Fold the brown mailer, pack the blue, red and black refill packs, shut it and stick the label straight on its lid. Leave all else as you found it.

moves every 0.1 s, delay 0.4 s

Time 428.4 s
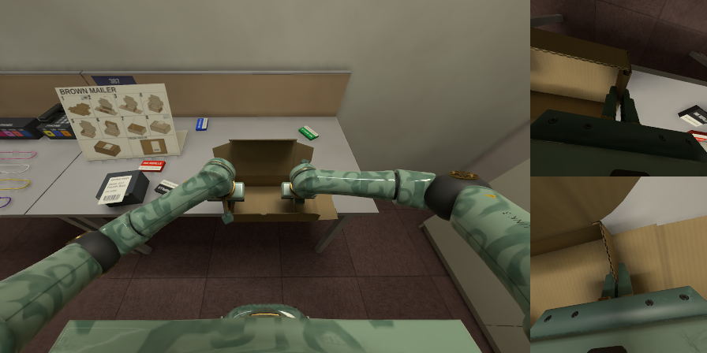C551 R532648343499594534600500501002e595572298 L475636332497596527400497498008e418596278 E500552

L498511499498498512500
L498511499498498509504
hold
hold
hold
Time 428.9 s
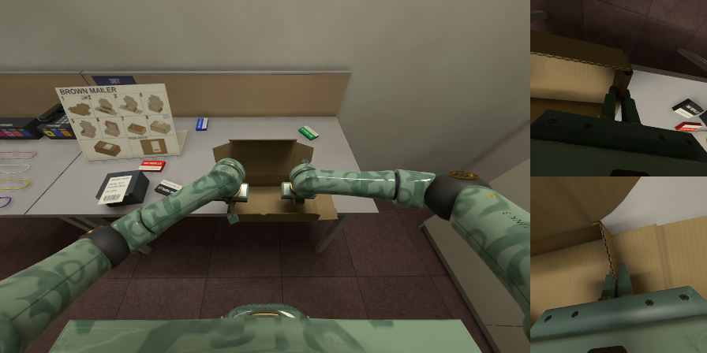C551 R532648343499594534600500501002e595572298 L475636332485595526401485497011e423596280 E500552

hold
L498511499498498506508
L498511499498499505500
L499510499498500499508
L500510499498500494500
L500510499499501491500
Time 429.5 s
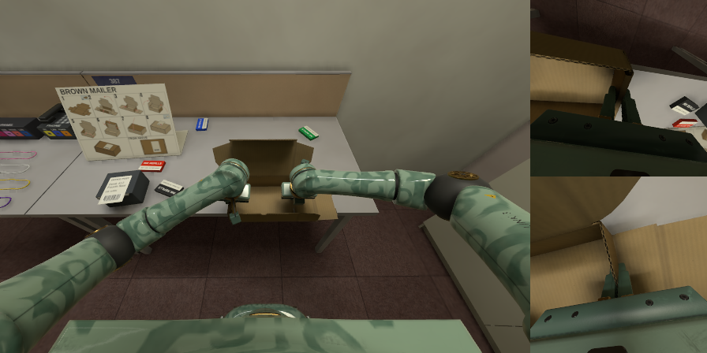C551 R532648343499594534600500501002e595572298 L475637332482595526402482497012e424596281 E500552

L501510499499501490500
L501510499499501490500
L501509499499501490508
hold
L500502501500500498500
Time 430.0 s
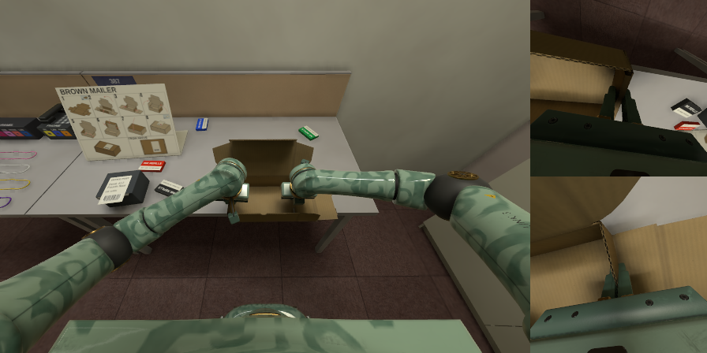C551 R532648343499594534600500501002e595572298 L475637332487596525401487497012e422596280 E500552

L500501501
hold
L500501500499500500497
hold
hold
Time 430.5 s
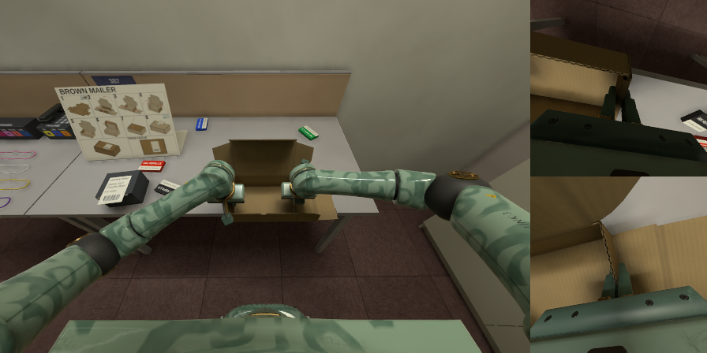C551 R532648343499594534600500501002e595572298 L475639331499597525400500499011e417597277 E500552

R500500501500500500500 L500500501500500500500
hold
hold
hold
hold
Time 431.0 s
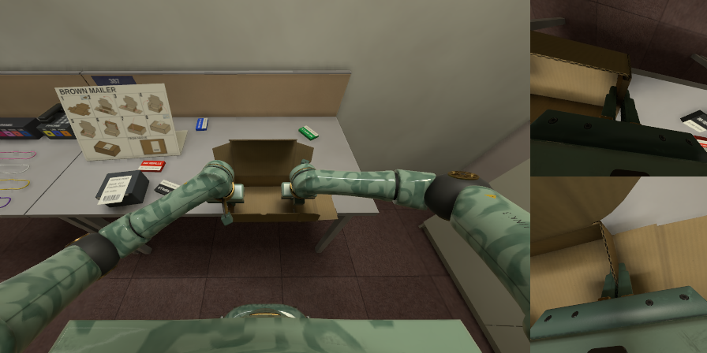C551 R532648343499594534600500501002e595572298 L475639331500597525400500499009e417597276 E500552

R500501500500500500540
R500501499500500500540
R500501499500500500533
hold
R501501500
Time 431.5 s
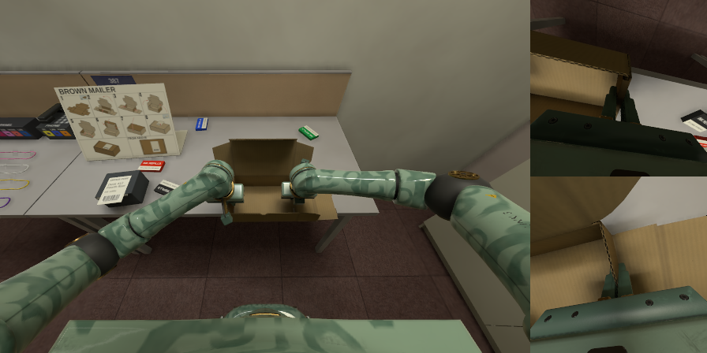C551 R532648342499594533600500501003e595572298 L475639331500597525400500499009e417597276 E500552

hold
R499499500 L499502500
R492495501497500500500 L499507500
R483490502494499500500 L499510499
R474487504494499500500 L499511499
R470487506
R468489511
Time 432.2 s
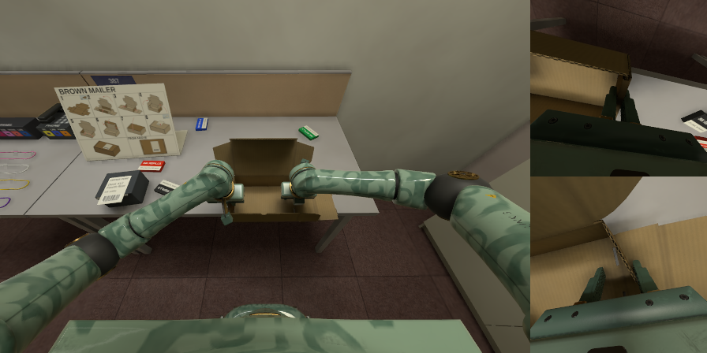C551 R532648342499594533600500501050e595572298 L475639331500597525400500499009e417597276 E500552

R470492517499500500500
R477495520
R487495515
R502489498501500500500
R516481484
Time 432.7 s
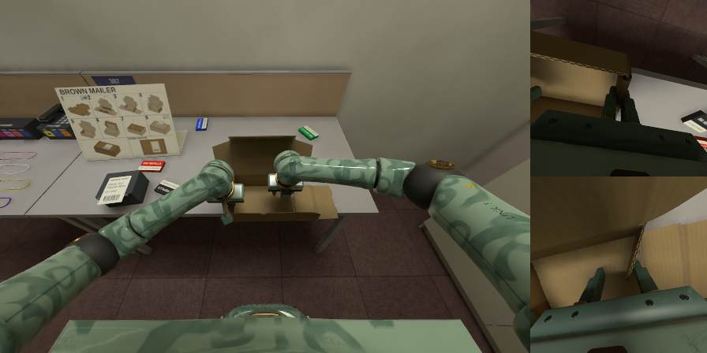C551 R519642345499596527600500502050e583569303 L475639331500597525400500498009e417597276 E500552

R528473479
R536472479500500502500
R542482474499499505500e557487483
R548494467499499508500e564493471
R549500463499499510500
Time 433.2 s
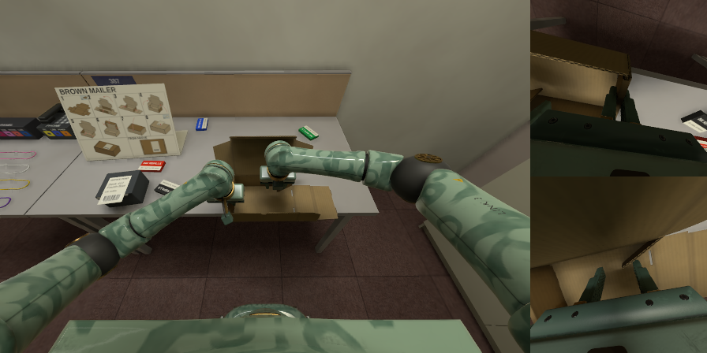C551 R516636347499596526600500502050e580567305 L475639331500597525400500498009e417597277 E500552

R549501461499499510500
R549502461499499510500
R545506460499499510500
R531515458499499508500
R516525463499499505500
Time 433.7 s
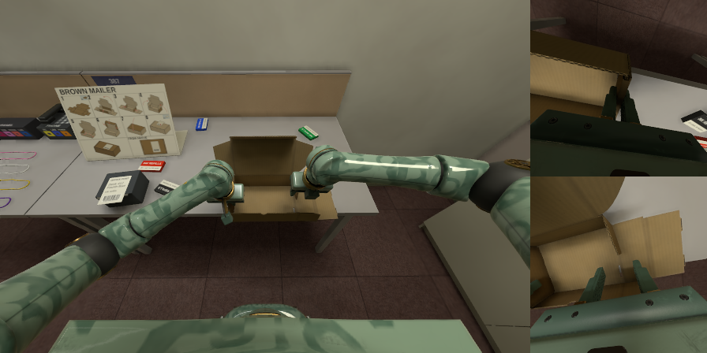C551 R537628333489596527599511503050e610562294 L475639331500597525400500499009e417597276 E500552

R501531487
R492529513
R489515534
R486501543
R476495541e475503533
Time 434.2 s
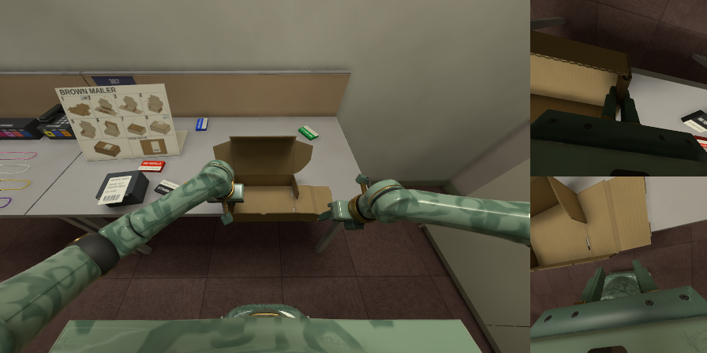C551 R556634312474593526597526505050e632561269 L475639332500597525400500499009e417597277 E500552

R464496532e470505534
R455498515
R454499500
R461501487501500500500
R475500485
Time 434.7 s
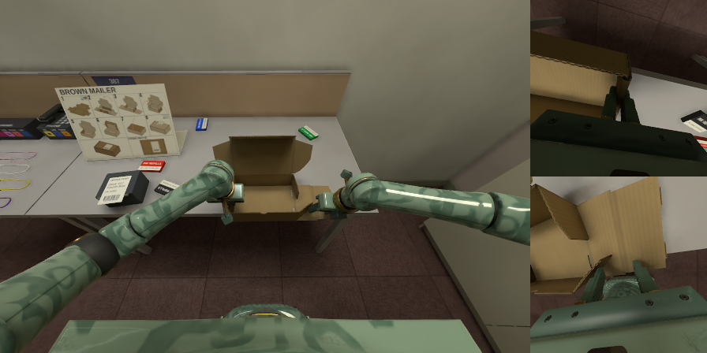C551 R549641327474593525596526505050e622566280 L475639331500597525400500498009e417597277 E500552

R498497498
R520493512501500499500
R538489512504501498500
R547490501507502496500
R552495490512503494500
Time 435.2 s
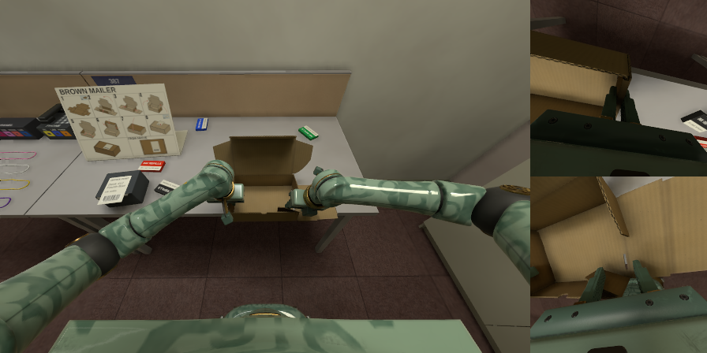C551 R530640326474593526597526505050e610571289 L475639331500597525400500498009e417597277 E500552

R552502481516504492500
R546513475520506493500
R537523471521508495500
R529531469522509496500e509520462
R523533470521509497500e501523469
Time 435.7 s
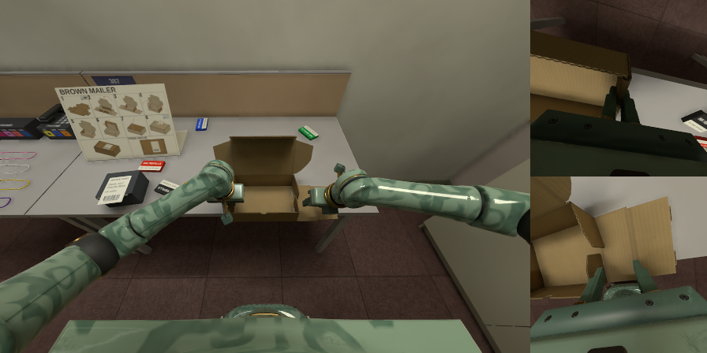C551 R548636328480591536598520505050e622566280 L475639331500597525400500499009e417597276 E500552

R517529474518508498500
R512521480513505499500
R506511490507503500500
R501504497503501500500
hold
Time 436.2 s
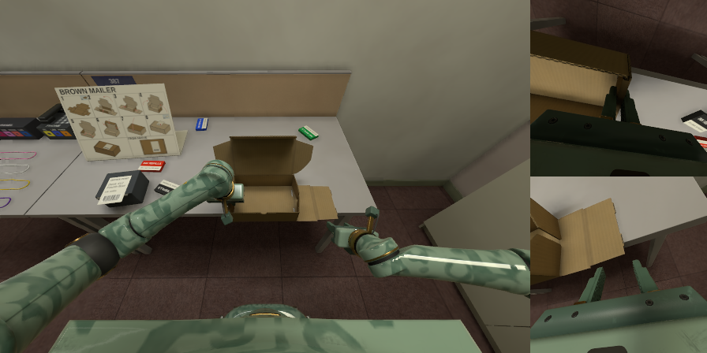C551 R567648313495573568599511496050e631573259 L475639331500597525400500499009e417597277 E500552

R500500501
R500502504499500500530
R499510513
R497515523
R498512530
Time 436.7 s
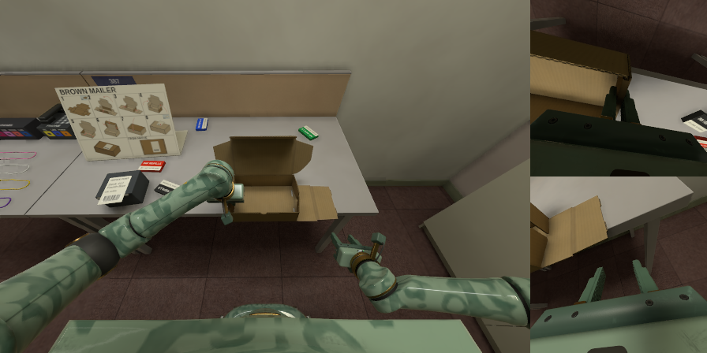C551 R570653308499564577599511493050e630578253 L475639331500597525400500499009e417597277 E500552

R499503529
R499491521e499495512
R500482512500499499500
R500475506499498497500
R499471504498497496500
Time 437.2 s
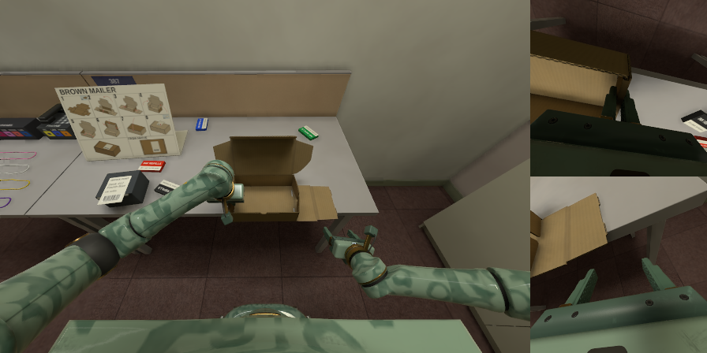C551 R570658316499564577599511492080e627581257 L475639331500597525400500499009e417597276 E500552

R495469504498497496500
R491468504497497496500
R487467505496497496500e502488511
R483468505495497497500e498490515 L500511499
R479469506494497498500
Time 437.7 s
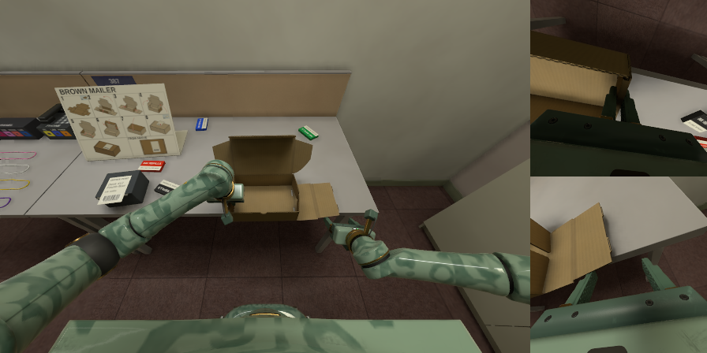C551 R570648322499565576600508495080e629576260 L475639331500597525400500498009e417597277 E500552

R475471506491498498500
R472474507488499499500
R470478507485500500500 L500511499499502501495
R469481506482501500500 L500511499499502501495
R468485506480501500500e471492541
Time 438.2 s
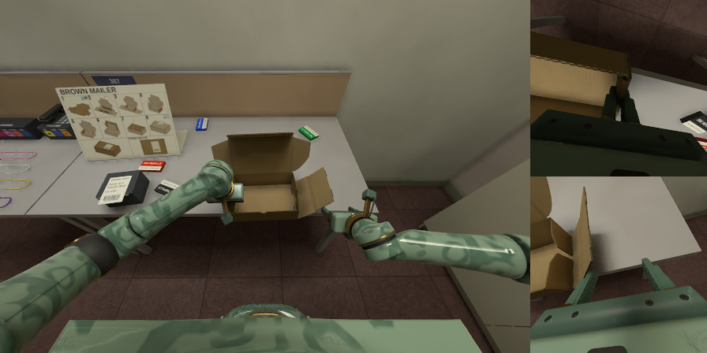C551 R563632323499571570600501501080e629571266 L475639332500597525400501497009e417597276 E500552

R469490508480501500500
R471497509481501500500
R471506508482501500500
R469514507484502498500
R472522506487504494500
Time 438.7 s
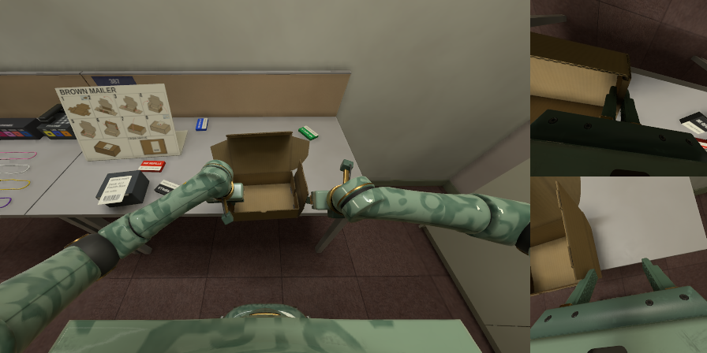C551 R548621325500588548600499502080e618569283 L475639332501597525400502495009e417597276 E500552

R481526506491504490500
R494528503496504487500
R501525502499503488500
R502515502500502493500
hold
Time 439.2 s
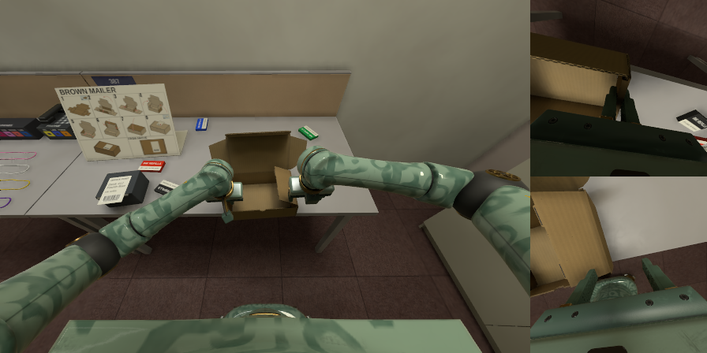C551 R536625328508597522600491502079e601568297 L474639332498597526400499495009e417597277 E500552

hold
R499506501500499500460
R496508502500497500460
R495508502500497500460
R497505503501497499460
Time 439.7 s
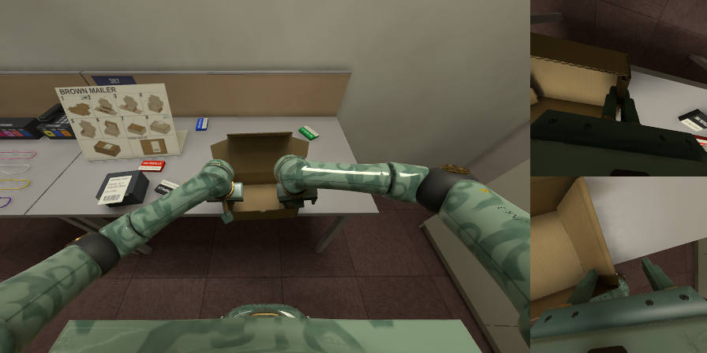C551 R534634329524595518597476499080e590570300 L474639332498597526400499496009e417597277 E500552

R498505502501498499466
R500504502500499499500
R500504502500499500500
R500504501500499503500
R500504501500499504500
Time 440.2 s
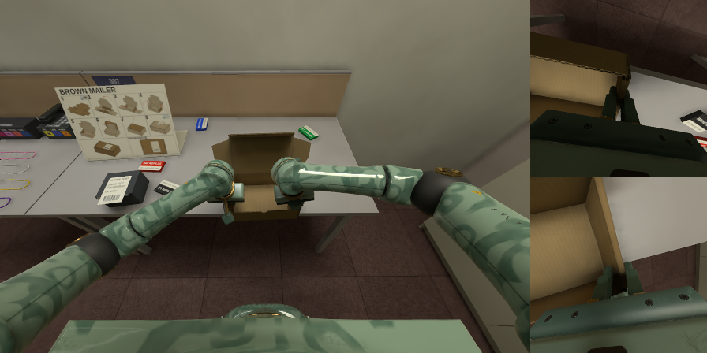C551 R532637329522596518597477503021e588572300 L475639332499597526400500497009e417597277 E500552

R499505501500499504500
R499505501500499505500
R499505500500499505500
R499507500500499504500
R499509501500499503500
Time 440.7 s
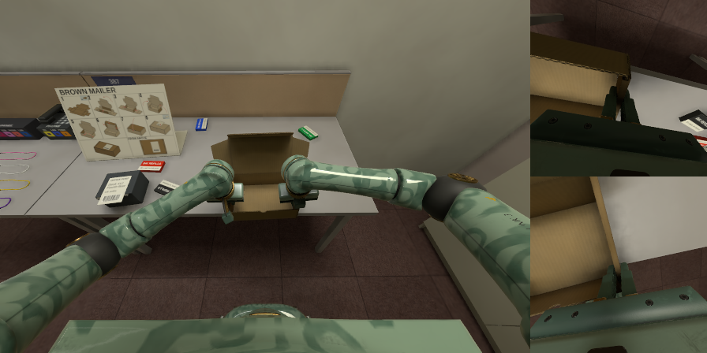C551 R532636330510598518599489504009e594573297 L474639332498597526400499496009e417597277 E500552

R499510501
hold
hold
R499510500500500501508
hold
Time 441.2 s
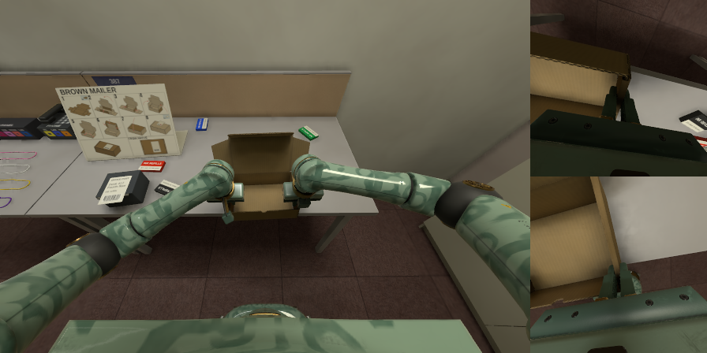C551 R532636330500598518600499506007e599574295 L474639332499597526400500496009e417597277 E500552

R499513500
R499516500499500501508
R499519500
R499520500499500501508
R499520500
hold
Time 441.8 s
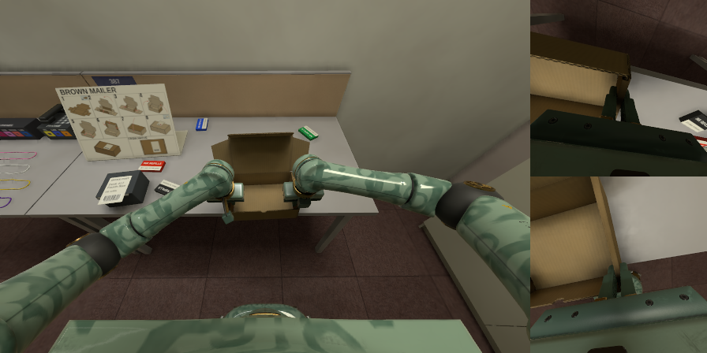C551 R532636330499598518600500506008e599575295 L474639332499597526400500496009e417597277 E500552

R500519500499500500508
hold
R499516500
hold
R500509502 L501508503499502500500
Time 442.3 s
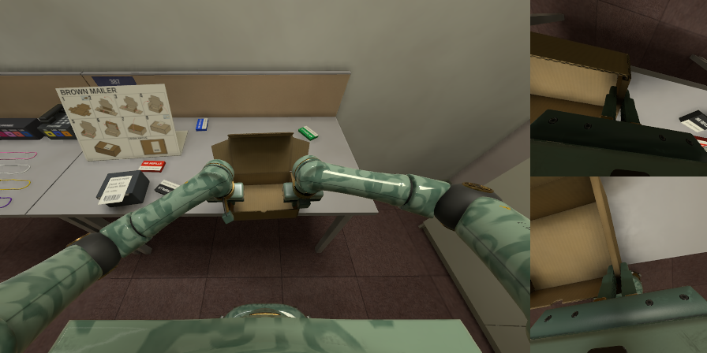C551 R532637330499598518600500506010e599575295 L474639333499597526400500496009e417597277 E500552

R500502505 L500503512498500500500
R500499517499502501500 L499501526
R499499530499502500500 L499501537498500500500
R499499535500502500500 L499501538499500500500
R498500534501502500500 L499502535499500500500
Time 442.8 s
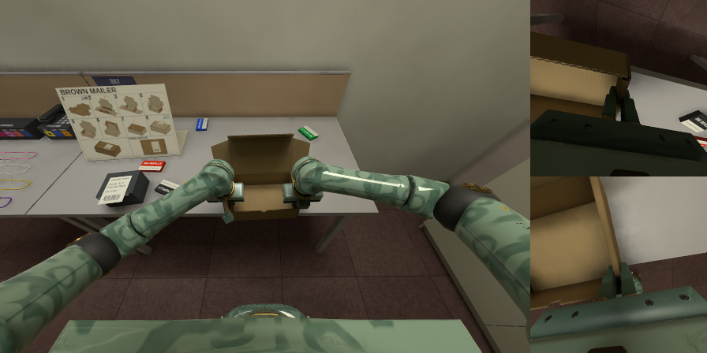C551 R532638330499598519600500506010e599576294 L475639333499597526400500496009e417597277 E500552

R499500525501502500500 L499502525499500500500
R499500512 L500502512
hold
R500499500
hold
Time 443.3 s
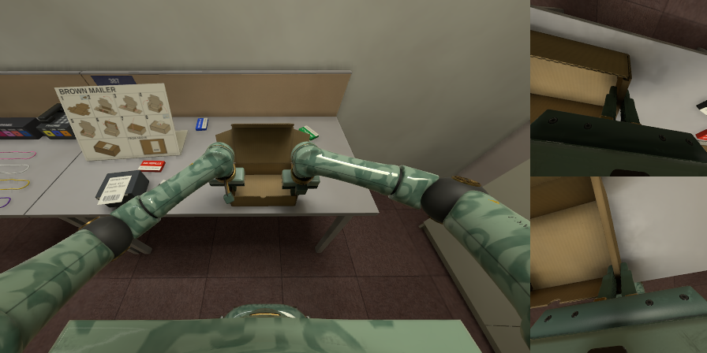C551 R532638343499599517600500502009e593574297 L474639348500597524400500499008e423592285 E500552

hold
hold
R501500499
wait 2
R500500499
hold
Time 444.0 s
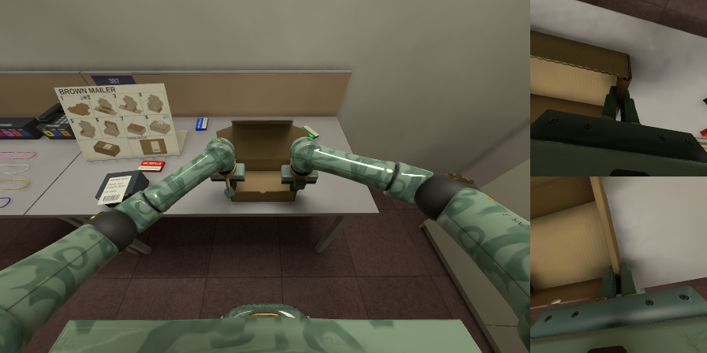C551 R532638346500599517600500501009e592574298 L474639351500597525400500499008e424591286 E500552

R500500499501500500540 L499502499499499500540
R500500500501500500540 L499502499499499500540
R500500500500500500540 L500501499499499500540
R500500500500500500526 L501499499499500500527
hold
hold
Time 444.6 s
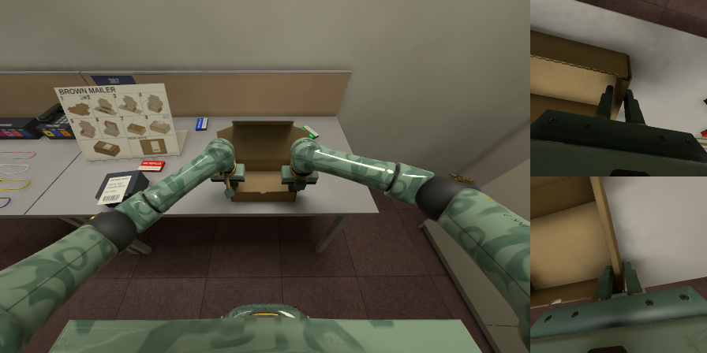C551 R532638346500598518600500501037e592574297 L474639351500597525400500499036e424591286 E500552

R500495498 L500495499
R500481496 L500481497
R500466495 L500467495500499500500
R500457494 L499457493500498500500
R506459489499499500500 L498458493500493499500e495490507
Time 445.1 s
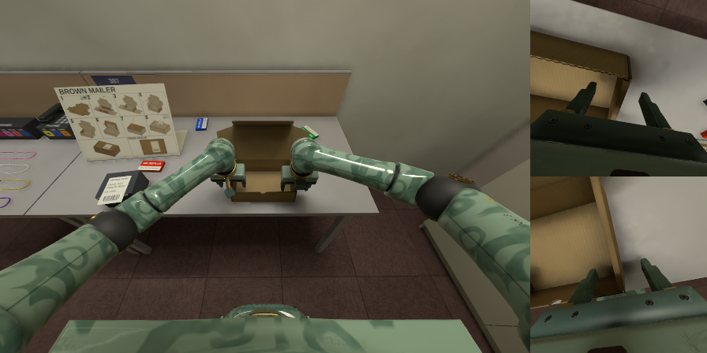C551 R532638346500598518600500501076e592574297 L474639351500597524400500499076e424591286 E500552

R522472477498497499500 L495470491500480495500e494495502
R538485465497495499500 L493482490500469492500e492499498
R547493458496494499500 L492490489500464491500
R549494457496494499500 L491492490500463491500
R549495457496494499500 L490493490499463491500
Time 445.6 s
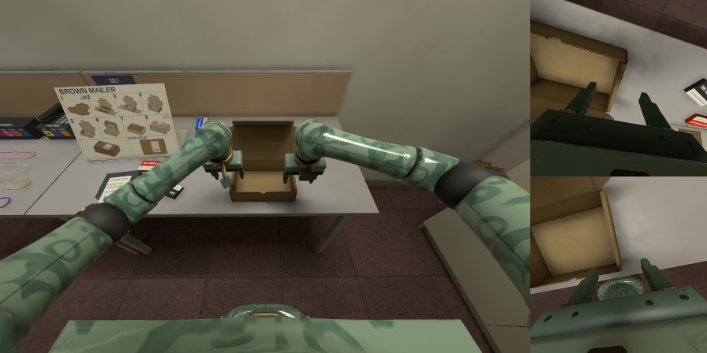C551 R534620342499598518600500502076e597566299 L474622348500597524400502491076e422587289 E500552

R546496458496494499500 L489493490499463491500
R539497464496495499500 L488494490499463492500e489497496
R530497473497496499500 L486495490498462492500e488496496
R516498486 L485495490498463492500e486494497
R506500495 L484495490498463492500e483491497
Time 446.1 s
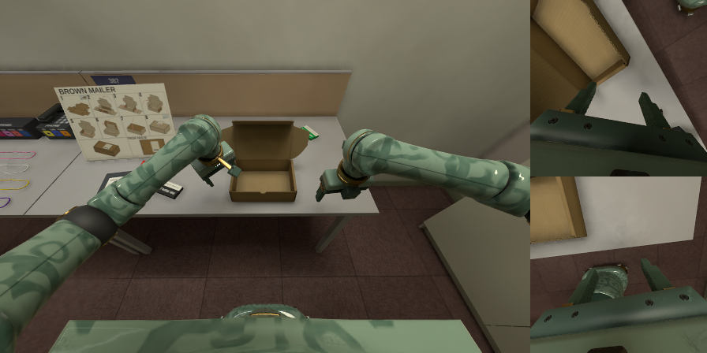C551 R558616321499599513599499513076e621560284 L469616343500597524428516433076e416586287 E500552

L484496490497463492500e483490497
L484495490497463492500e483490496
L485495489497463493500e483490495
L484497486497462493500e481490493
L483500480497462494500e478490489
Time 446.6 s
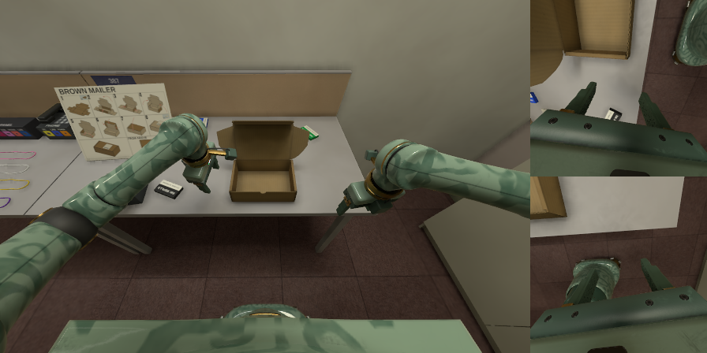C551 R568615312500600510598499518076e631556272 L461614338499598521488520403076e409583285 E500552

L483502474497463495500e476490486
L483503471497463495500e476489484
L483503471497462495500e477490482
L483503472497462495500
L484503473497464495500
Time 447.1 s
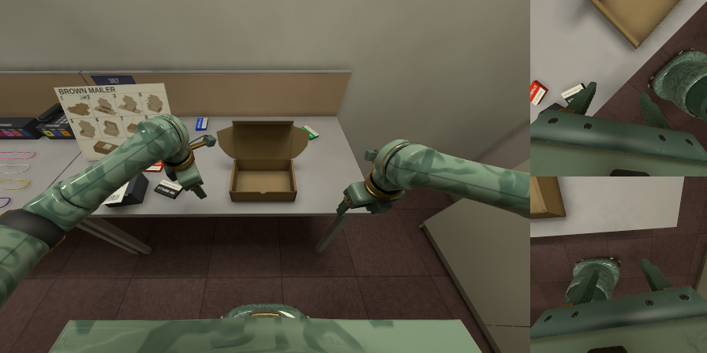C551 R568615312500600509598499517076e631556272 L453612330499599515554514417076e399578281 E500552

L487503477497470496500
L490502482498477497500
L495500491499488498500
hold
hold
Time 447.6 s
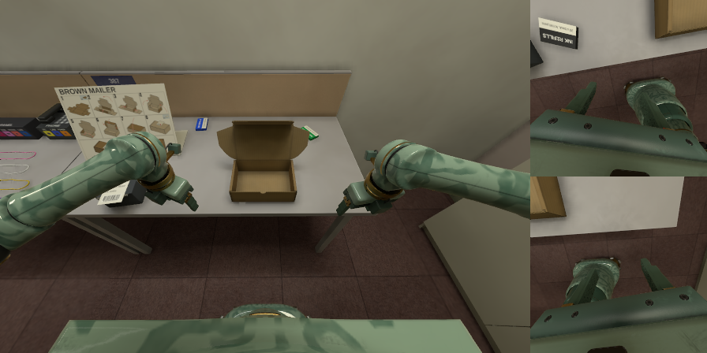C551 R568615312500600509598499517076e631556272 L444614315499599510595504468076e387573272 E500552

hold
hold
hold
L501499499
hold
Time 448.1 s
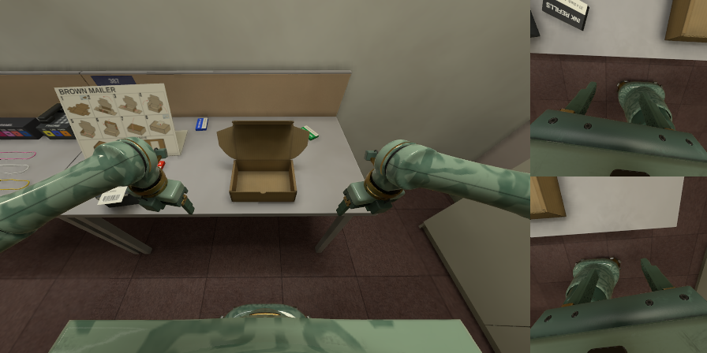C551 R568615312500600509598499517076e631556272 L443614312500600509598501483076e383570268 E500552

hold
L500500499
hold
B498500500
B489500500
B474500500
B459499500
B448499500
R500498497500500500500 B442499500
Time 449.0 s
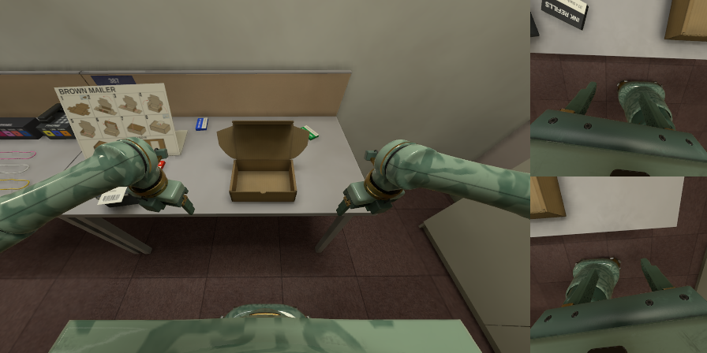C552 R568615312500600509598499517076e631556272 L443614312500600508598501482076e383570268 E500552

B444500500
B450500500
R500500501 B462499500
B477499500
B493500501
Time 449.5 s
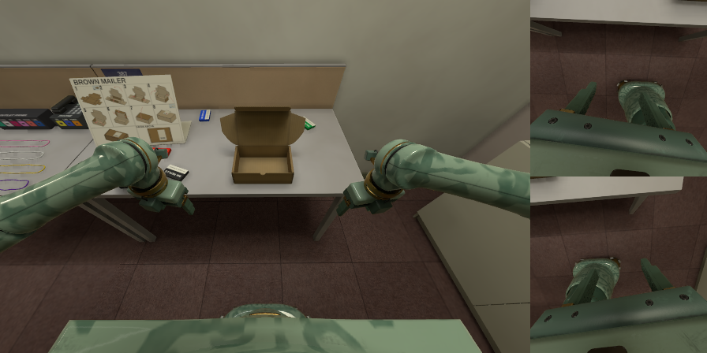C551 R568615312500600509598499517076e631556276 L443614312500600509598501482076e383570271 E500552

B502502503
B505504505
B507506508
B509508511
B511510514
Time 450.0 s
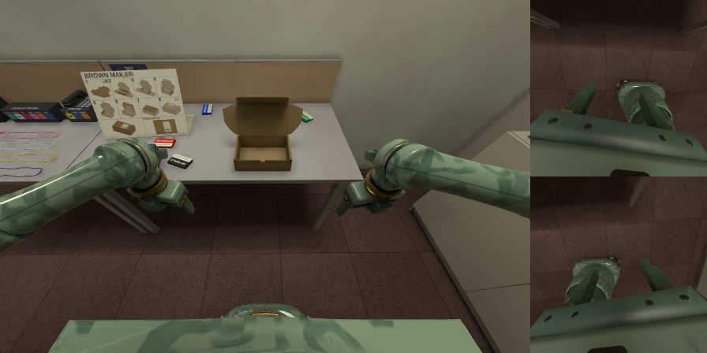C551 R568615312500600509598499517076e631556272 L443614312500600509598502482076e383570268 E500552

B513512517
B515514520
B517516522
B519518524
B521520527
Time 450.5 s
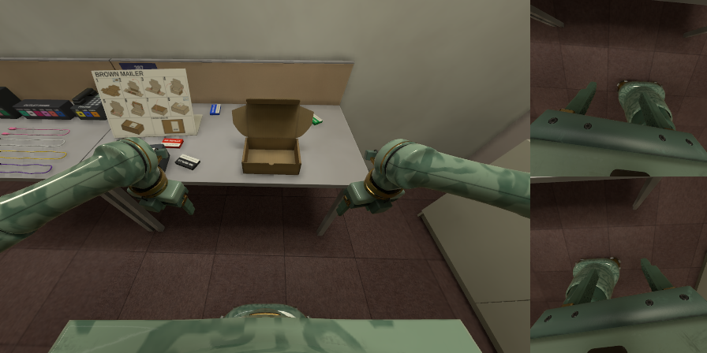C551 R568615312500600509598499517076e632556271 L443614312500600509598501482076e384570268 E500552

B523522529
B524523531
B525524533
B527525535
B528527536
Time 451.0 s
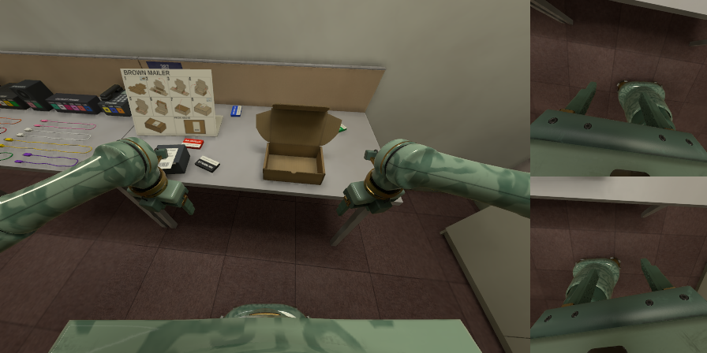C551 R568615312500600509598499517076e633556270 L443614312500600509598501482076e385570268 E500552

B529528537
B529528538
B530529540
B531530540
B531530540
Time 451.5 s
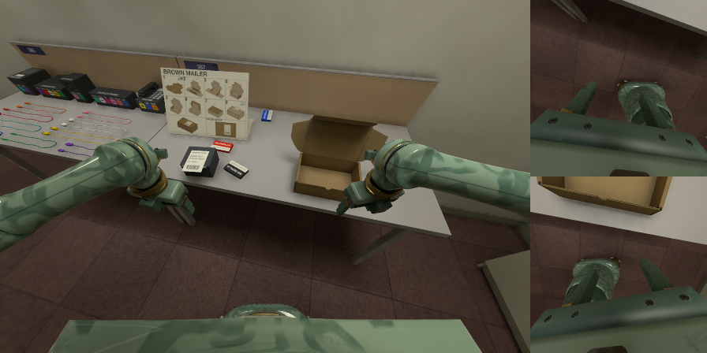C551 R568615312500600509598499517076e633556269 L443614312500600509598501482076e385570268 E500552

B531530540
B531530540
B531530540
B530529540
B530529539
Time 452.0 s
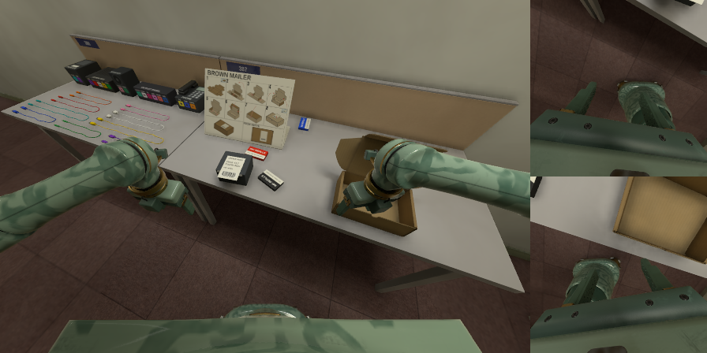C551 R568615312500600509598499517076e634556269 L443614312500600508598501482076e386570268 E500552

B529528537
B528527537
B527526536
B526525534
B525524532
